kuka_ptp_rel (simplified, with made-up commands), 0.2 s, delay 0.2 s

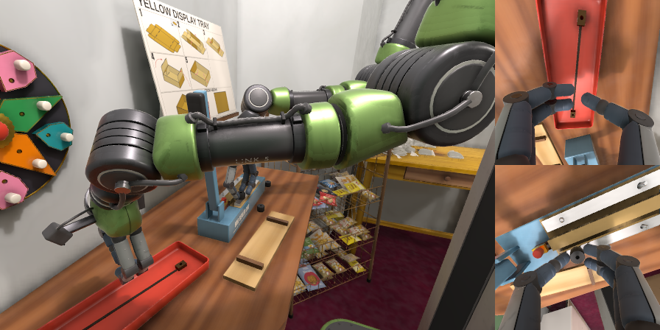R joints -30 15 73 28 -62 129, 509 67 85, -2 -6 -100, -29 -96 6, 20, tips 0 -20 146, 12 17 146, -12 17 146. L joints 25 15 70 36 -57 121, 589 389 78, 7 -2 -100, 93 -35 7, 9, tips 0 14 129, 12 -13 131, -12 -13 131. Torso joints 826. Base. Camera 296 620 382, 31 -88 -35, -94 -34 2

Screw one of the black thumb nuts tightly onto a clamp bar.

R: PTP_REL {A1 0.06, A2 4.43, A3 -6.85, A4 -0.29, A5 -11.46, A6 -18.77}
R: GRIP(25.3)
R: SET_middle({middle_x 0.0, middle_y 1.9, middle_z -0.1})
L: GRIP(9.1)
